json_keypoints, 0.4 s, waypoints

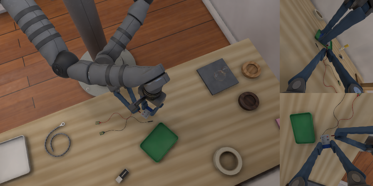R 647 -178 88, 8 -15 -99, -99 -9 -7, 29. L 601 -216 67, 93 -21 -31, 2 -79 62, 2. Camera 771 -350 914, -23 23 -95, 73 68 -2
{"right": {"points": [638.1, -160.6, 206.7, 671.6, -176.0, 89.9, 623.4, -180.4, 86.8]}, "left": {"points": [489.9, -191.0, 103.5, 601.6, -225.2, 73.6, 601.1, -207.7, 59.9]}}

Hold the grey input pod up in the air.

{"right": {"points": [638.1, -160.3, 206.7, 658.0, -177.0, 89.1, 637.1, -178.9, 87.7]}, "left": {"points": [490.2, -192.1, 101.5, 602.8, -224.4, 73.7, 602.5, -208.7, 61.3]}}
